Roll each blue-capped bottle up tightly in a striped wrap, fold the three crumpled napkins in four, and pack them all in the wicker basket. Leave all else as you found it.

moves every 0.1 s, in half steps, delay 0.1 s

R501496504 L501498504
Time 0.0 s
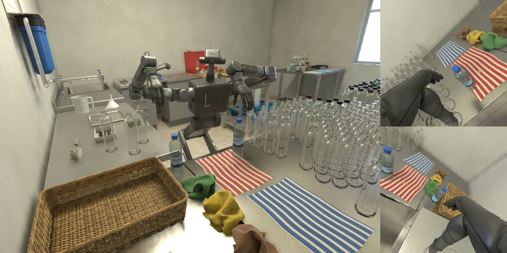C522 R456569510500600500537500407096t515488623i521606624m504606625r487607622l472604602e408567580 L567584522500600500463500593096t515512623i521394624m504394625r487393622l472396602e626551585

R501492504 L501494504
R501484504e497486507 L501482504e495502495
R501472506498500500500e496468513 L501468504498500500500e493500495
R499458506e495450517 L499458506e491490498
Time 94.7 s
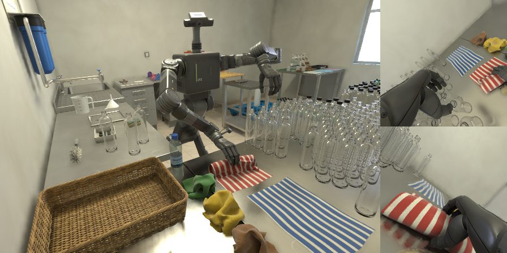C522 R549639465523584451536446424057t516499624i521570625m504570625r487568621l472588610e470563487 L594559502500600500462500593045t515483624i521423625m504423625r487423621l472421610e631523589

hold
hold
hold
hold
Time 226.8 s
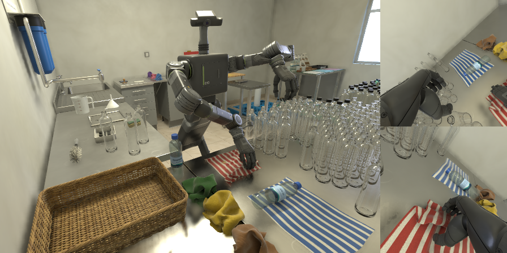C522 R567645472501600499542499409061t515511625i521585625m504588625r488586622l472589609e495556463 L603559478500600499462500593046t515483624i521423625m504423625r487423622l472421609e640519566

R500512498t500497500i500501500
R500506498t500497500i500502500m500501500r500501500l500501500
R499506496t500494500i500505500m500504500r500505500l500504499
R501506496t500496500i500502500m500502500r500502500l500502499
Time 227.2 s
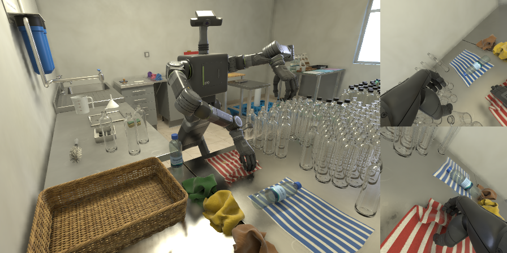C522 R567646471501600500542499409064t515508624i521587625m504587625r488587622l472589609e495558463 L603559478500600499462501593046t515483624i521423625m504423625r487423622l472421609e640519566

R501506496t501492500i500506500m500507500r500506500l500505498
R499506496t501495500i500502500m500504501r500502500l500502499
R499506496t501490500i500506500m500509501r500506500l500505498
Rt501494500i500502500m500506501r500502500l500502499
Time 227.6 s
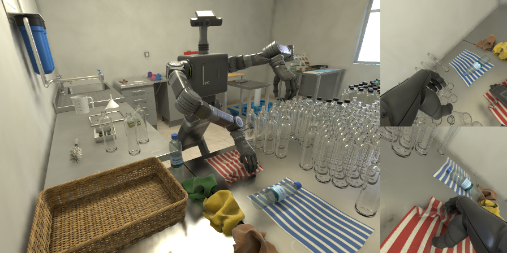C522 R568646470501600499542499409076t515501624i521592626m504592625r488592622l473593607e495558463 L603559478500600499462501593046t515483624i521423625m504423625r487423622l472421609e640519566

R500506498t501491499i500506500m500510500r500506500l500504498
R499506496500500502500m501508500l500503499
R499506496t500493499i500506500m501509500r500506500l500505498
R499504496t500495499m501507500
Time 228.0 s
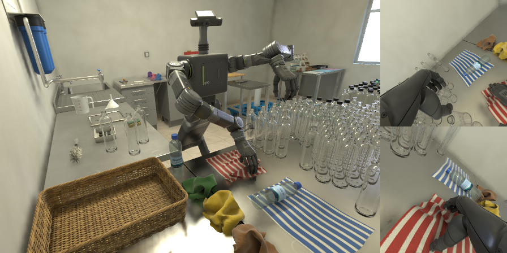C522 R568647469501600499542498409095t516491624i521599626m504602625r488599622l472599605e495558464 L603559478500600499462501593046t515483624i521423625m504423625r487423622l472421609e640519566

R499504496t500495498i500504499m500506500r500505499l500503498
R501504496t500496498i500503499m500505500r500504499l499503498
R501504496i500505498m499504500r500505500l499504498
Rt499500500i500503499
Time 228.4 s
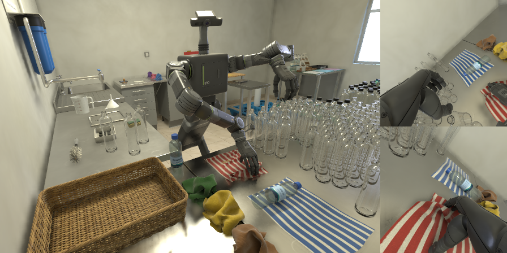C522 R569647467500600498542498409096t516485621i521604625m505611624r488604621l473600604e495558464 L603559478500600499462501593046t515483624i521423625m504423625r487423622l472421609e640519566

R500502498t500503502i500501500m500499501
Rm500497501
Rt500504501m500496501
Rt500504501m500495501
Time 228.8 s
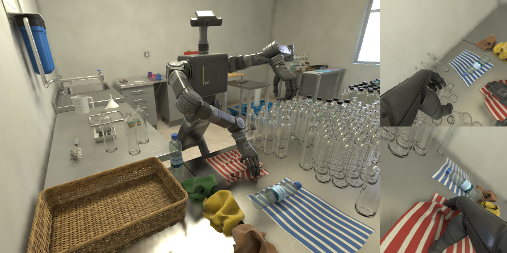C522 R569647467500600498542498409096t515486622i521606624m504612625r488607622l472605602e496558464 L603559478500600499462501593046t515483624i521423625m504423625r487423622l472421609e640519566

Rt500504501m500494501
Rt500503501m500494501
Rm500494501
Rm500494501
hold
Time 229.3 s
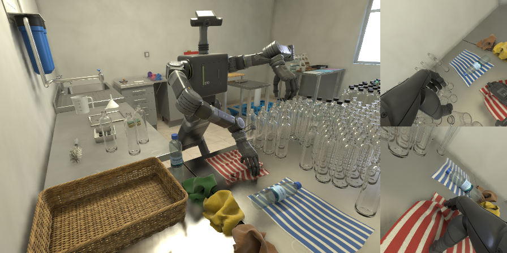C522 R569647467501600498542498409096t515488623i521606624m504609625r488607622l472605602e496558464 L603559478500600499462501593046t515483624i521423625m504423625r487423622l472421609e640519566

Rt500503501m500495501
hold
Rt500504501
hold
R498502498507500503500
R499500494511500504500
R502498489511500506500t501500500
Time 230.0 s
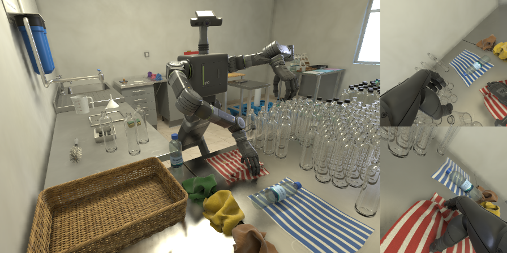C522 R569646466500600500542500409096t515491624i521606624m504605625r488607622l472605602e496558464 L603559478500600499462501593046t515483624i521423625m504423625r487423622l472421609e640519566

R504498487511500506500t500497500m501498502
R505500485m501500501e508488498
R507502484t500497499m501502501
R509504484t500499500m500503501
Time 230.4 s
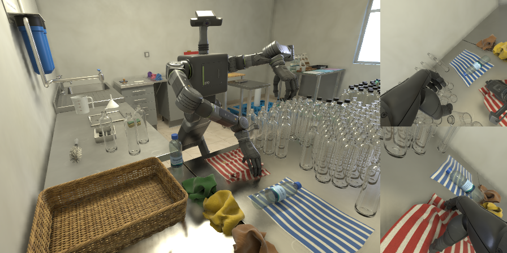C522 R571645464497600505542506410096t515489623i521606624m505602626r488607622l472605602e496555463 L603559478500600499462501593046t515483624i521423625m504423625r487423622l472421609e640519566

R509504482m500504501
R508504480m500504500
R508504478
R510504480m500503500
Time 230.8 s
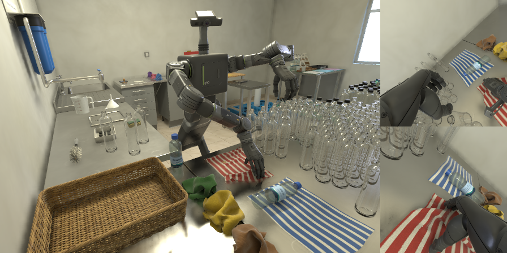C522 R573645460497600505542506410096t515488623i521606624m504606626r488607622l472605602e497555463 L603559478500600499462501593046t515483624i521423625m504423625r487423622l472421609e640519566

R510504480
R510504480m499501500
R509504482
R507504482
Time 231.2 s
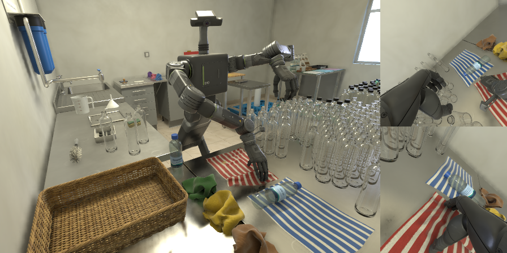C522 R575646455497600505542506410096t515488623i521606624m504607626r488607622l472605602e499555464 L603559478500600499462501593046t515483624i521423625m504423625r487423622l472421609e640519566

R505500487t500501500i500499500m500499500r500497500l500498501
R501490494500500500500t500506502i500497501m500497500r500494500l500496502e502486498
R496476499498500498500t500502501m501496500r500497500l500498501
R492460500495500497500t500502501i500498501m501496500
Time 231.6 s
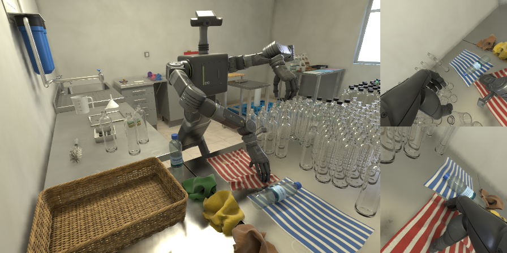C522 R576645453497600505542505410096t515491624i521604625m504605625r488602622l472602604e500554464 L603559478500600499462500593046t515483624i521423625m504423625r487423622l472421609e640519566

R485456499495500497500t500504500i500494500m500497500r500498500
R479456496495500497500i500495500m500495500r500496500l500499501
R470464494497500496500t500505500i500496500m500495500l500496502
R464472493497500496500t500504500i500497500m500495500r500496500l501494503
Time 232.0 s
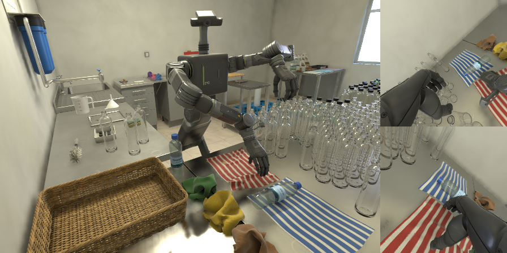C522 R573637452500600501542501409088t515495624i521598625m504600625r488600622l472601604e495550462 L603559478500600499462501593046t515483624i521423625m504423625r487423622l472421609e640519566

R460480492499500496500t500505500i500495500m500495500r500496500l501493503e459482490
R456484493499500496500m500495500r500496500l500499500
R454486493t499505500i500495500m500495500r500496500l500499501
R454490493500500498500t499501500i500499500m500499500r500495500l500497501
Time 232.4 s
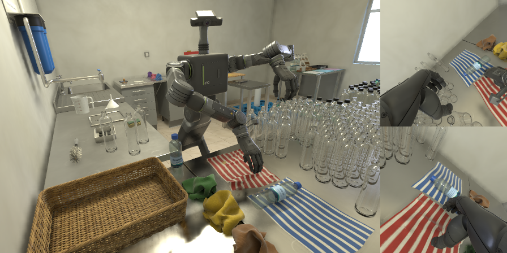C522 R565633450503600500542499409077t515501624i521593625m504593625r488595622l473595606e487546459 L603559478500600499462501593046t515483624i521423625m504423625r487423622l472421609e640519566

R456492493t500508500i500496500m500498500r500494500l500495502
R460496494t500503500m500497500r500498500l500496502
R471496496t500508500i500496500r500498500
R484498499t500499500i500499500m500498500
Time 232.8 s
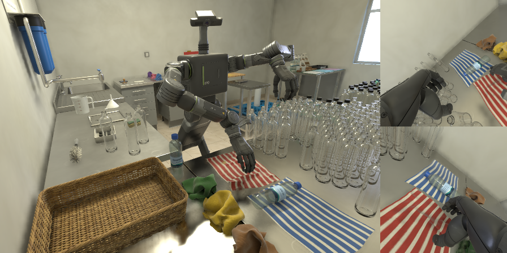C522 R557632448503600500542499409068t515506624i521588625m504590625r488590622l472591608e477545459 L603559478500600499462501593046t515483624i521423625m504423625r487423622l472421609e640519566

Rm500498500
Rm500499500
hold
Rt500501500i500499500m500499500l500499500
R493500497t500503500i500498500r500499500
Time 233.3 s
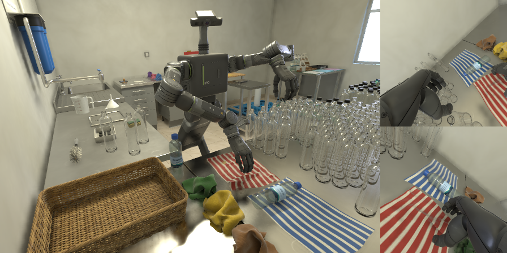C522 R556632448503600500542499409067t515506624i521587625m504588625r488589622l473590609e475545459 L603559478500600499462500593046t515483624i521423625m504423625r487423622l472421609e640519566

R484500491t500500499i500499500r499500500e492494500
R474504483498500502500t500502500i500499500m500499500r500497500l500498500
R469506480t500508500i500495500m500497500r500494500l500495500
R469512480498500502500t500504500i500497500r500497500
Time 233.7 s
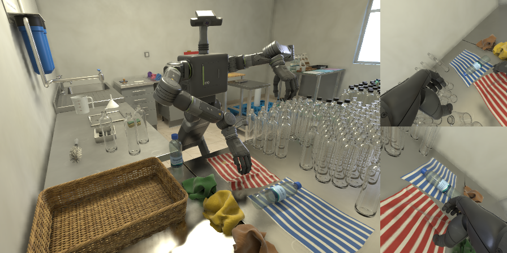C522 R552633445502600500542499409064t515508624i521586625m504587625r487587622l473588609e474544458 L603559478500600499462501593046t515483624i521423625m504423625r487423622l472421609e640519566

R472520481498500502500t500504500r500496500
R481528487t500510500i500495500m500496500
R491536494t500500501i500498500
R498534500t500497500e513516502
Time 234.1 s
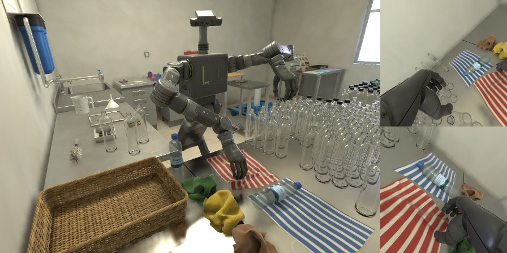C522 R548637442501600499542499409050t515517624i521580625m504583625r488582622l473584609e470546459 L603559478500600499462501593046t515483624i521423625m504423625r487423622l472421609e640519566

R498530502
R500524502
R498524502
R500522502
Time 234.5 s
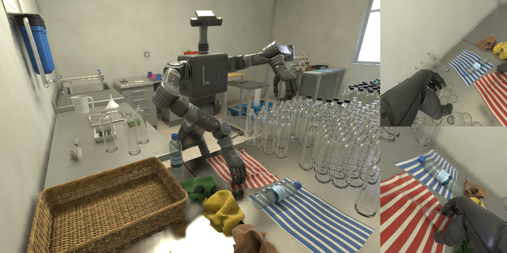C522 R547644442501600499542499409054t515512624i521581625m504582625r488582622l473584609e472549459 L603559478500600499462500593046t515483624i521423625m504423625r487423622l472421609e640519566

R500516502t500499500i500502500m500501500r500501500
R502510500t500498500i500503500m500503500r500503500l500502500
R500506500t500499500i500502500m500501500r500501500l500501500
R502506498t501495500i500504500m500505500r500504500l500502501
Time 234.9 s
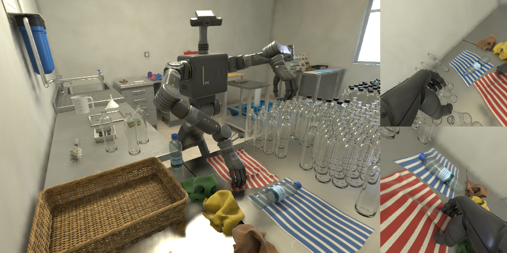C522 R548646441501600499542499409058t514511624i521583625m504583625r488584622l473586609e473551460 L603559478500600499462501593046t515483624i521423625m504423625r487423622l472421609e640519566

R501506496t501498500i500501500m500502500r500501500l500501500
R501506496t501492500i500506500m499509500r500506500l500502500
R501506496t502497500i500501500m499504500r500501500
Rt502493500i500506500m500510500r500506500l500505499
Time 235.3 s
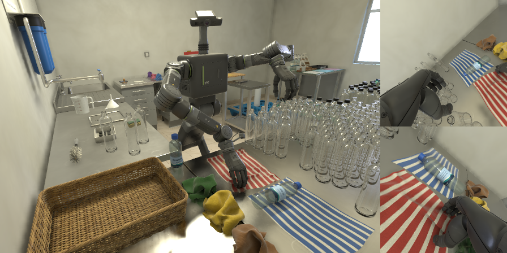C522 R548646440501600499542499409068t514505624i521587625m504588625r488588622l473588609e474551460 L603559478500600499462501593046t515483624i521423625m504423625r487423622l472421609e640519566

R500504498t502497500i500501500m500505500r500502500l500503499
R500504498t502492500i500508500m500510500r500507500l500506498
R501504496t502496501i500503500m500505501r500502500l500502499
R501504496t501492500i500508500m500509500r500506500l499506498
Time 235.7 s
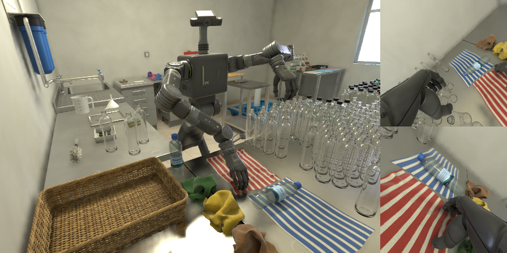C522 R549647439501600499542499409082t515498624i521593626m504596625r487593622l473594607e474552460 L603559478500600499462501593046t515483624i521423625m504423625r487423622l472421609e640519566

R501504496i500503500l499503499
R501504496t501492499i500506500m500510500r500507499l499506497
R502504498i500503500
R499504496t501492497i500505499m501510499r500506500l500504498
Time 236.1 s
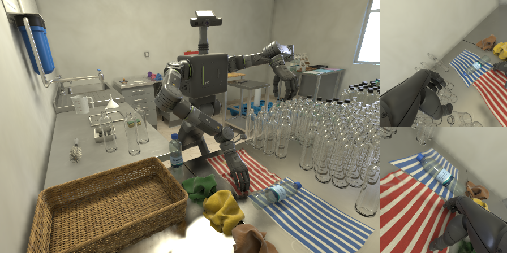C522 R550647438501600499542499409095t516491624i521600626m504602625r487599622l472598606e475552460 L603559478500600499462501593046t515483624i521423625m504423625r487423622l472421609e640519566

R499504496i500502500r500503500
R501504496t500493497i500505499m500508499r500505500l500506497
R501502496t499495498m500505500l500504498
R502502498500500502500t499498499i500502499
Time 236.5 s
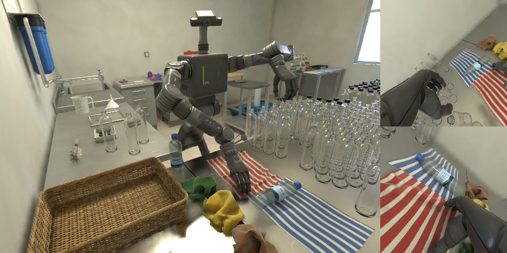C522 R550647437501600499542498409096t516483621i521605624m504612624r487605622l472603603e475552460 L603559478500600499462501593046t515483624i521423625m504423625r487423622l472421609e640519566

R500500500t499503502m500499501
R500490502t499505502m499497501
R498476502500500500500t500505502i501503499m499496501e497482496
R500458500i501503499m500495501e495474495
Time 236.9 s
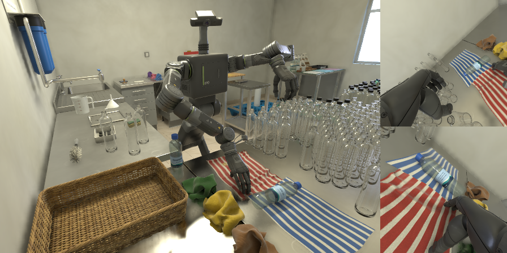C522 R550646436501600499542499409096t515486622i521603625m504612625r487607621l472605602e475552460 L603559478500600499462500593046t515483624i521423625m504423625r487423622l472421609e640519566

R502446500498500498500t500503502i500501500m500493501r500498500l500498501e491468494
R509442496496500499500t500501501i500501500m500496500r500499500l500499500e495470495
R517446493496500499500t500502501i500499500m500497500r500499500l500499501e499474496
R528452488496500499500l500499501e514478497
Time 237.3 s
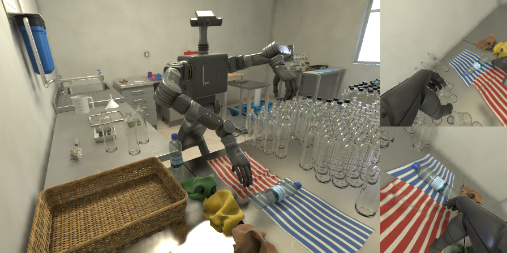C522 R551636435501600496542496409096t515489623i521605625m504605625r487605622l472603603e474546459 L603559478500600499462500593046t515483624i521423625m504423625r487423622l472421609e640519566

R536462485496500499500t500502501m500498500r500499500l500499501e522482498
R543468481495500497500e535488499
R545472481r500499500
R547476480496500499500t500504501i500503499m500499500r500498500l500499500
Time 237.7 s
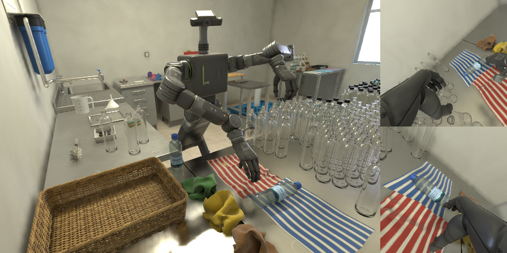C522 R559629431503600494542493410096t515491624i521599626m504603625r487604622l472602603e478543458 L603559478500600499462500593046t515483624i521423625m504423625r487423622l472421609e640519566

R547480478496500499500t500502500i500504499r500499500
R546484474495500497500t500502500r500498500l500499501
R545488470495500497500t500506501i500501500m500498500r500498500
R542494467t499500500i500499500m500497500r500498500
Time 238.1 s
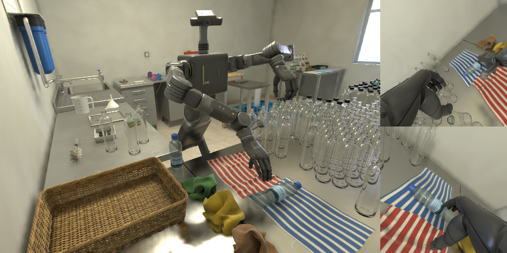C522 R568626426504600491542490410094t515494624i521602625m504603625r487602621l472601604e485542459 L603559478500600499462501593046t515483624i521423625m504423625r487423622l472421609e640518566

R540496463496500499500t500503500i500499500m500499500r500498500l500498501e544506507
R537500462495500497500t500498500i500501500m500499500r500499500l500501499e547506509
R535502460t500501500i500499500r500498500l500499501e543514510
R529502463496500499500t500505501i500496501m500498500r500499500e539518511
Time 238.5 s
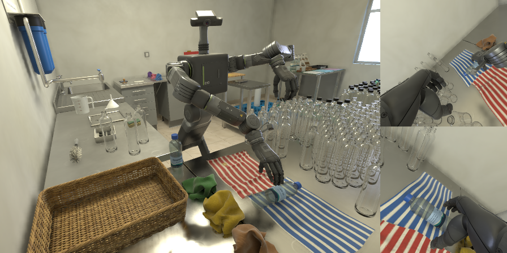C522 R577626418505599489542488410091t515495625i521602625m504600625r488600621l472600604e494543460 L603559478500600499462500593046t515483624i521423625m504423625r487423622l472421609e640519566

R524506469t500500499i500497500l500502499e535516513
R516502478t500502500i500499500m500498500l500499501
R506500491t500496499i500501499m500499500
hold
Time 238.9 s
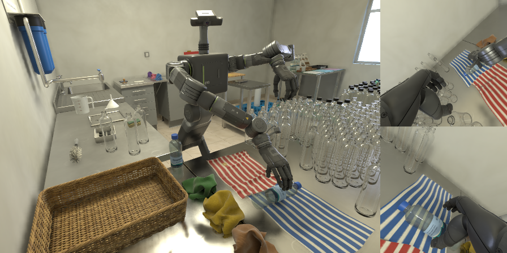C522 R581627412505599488542487410085t515498625i521598626m504598625r488599621l472600605e500546462 L603559478500600499462501593046t515483624i521423625m504423625r487423622l472421609e640518566

hold
Rt500499500
R493496506t500501500i500499500r500499500
R482494520m500499500
